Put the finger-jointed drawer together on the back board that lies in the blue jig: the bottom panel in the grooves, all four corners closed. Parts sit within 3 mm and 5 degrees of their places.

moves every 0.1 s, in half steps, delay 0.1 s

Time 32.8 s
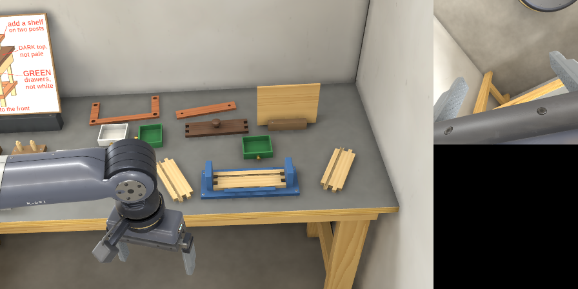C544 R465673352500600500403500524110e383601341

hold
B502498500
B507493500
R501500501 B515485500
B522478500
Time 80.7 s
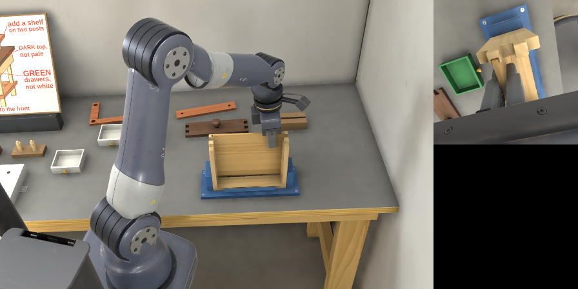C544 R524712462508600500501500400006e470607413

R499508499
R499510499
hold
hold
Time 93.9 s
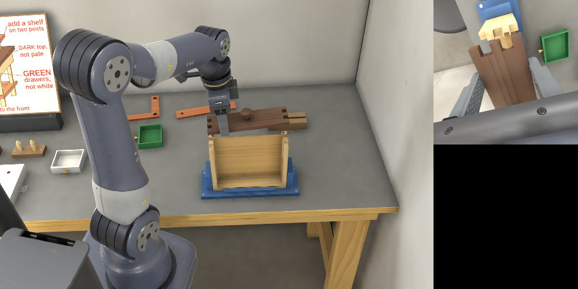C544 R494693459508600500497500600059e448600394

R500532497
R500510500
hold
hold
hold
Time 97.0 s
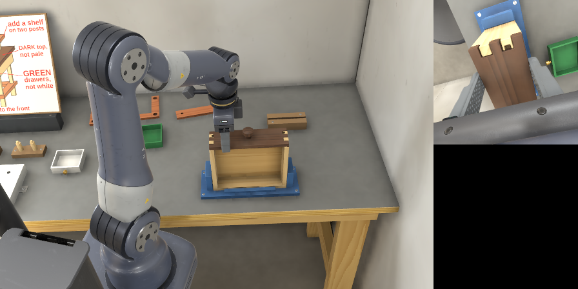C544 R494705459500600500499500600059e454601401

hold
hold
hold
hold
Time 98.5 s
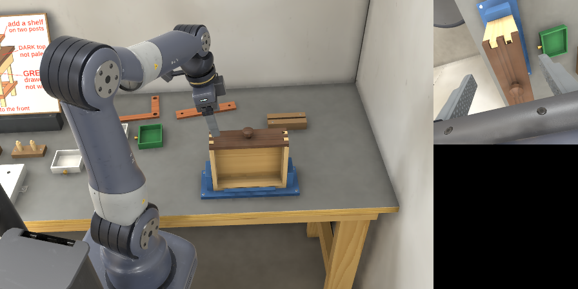C544 R488686459519598501499500600084e445599389

R497466500498500493500
hold
hold
hold
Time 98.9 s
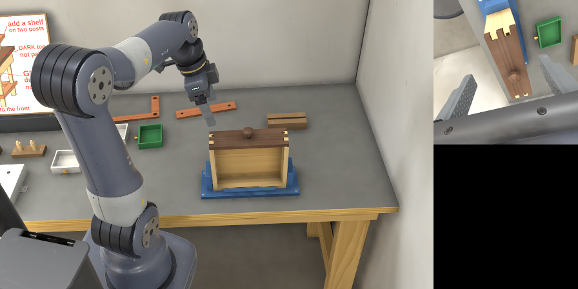C544 R487680459524597500499500600084e443599385

hold
hold
hold
R500502500
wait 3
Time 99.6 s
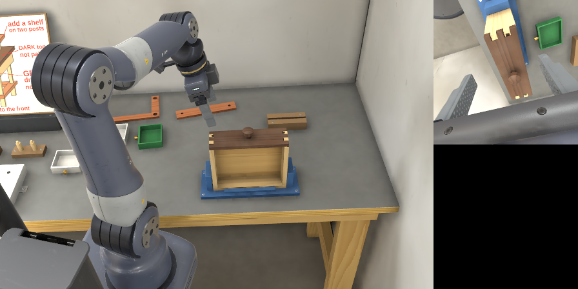C544 R487680459524597500499500600084e443599385

hold
hold
hold
hold
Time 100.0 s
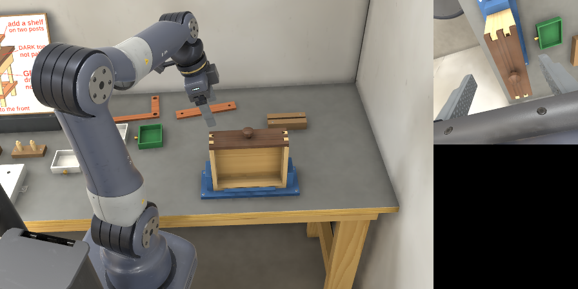C544 R487680459524597500499500600084e443599385

hold
hold
hold
hold
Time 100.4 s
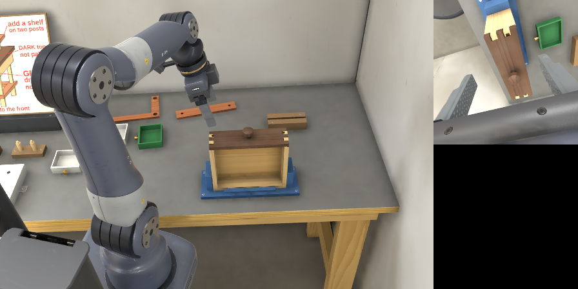C544 R487680459524597500499500600084e443599385

done
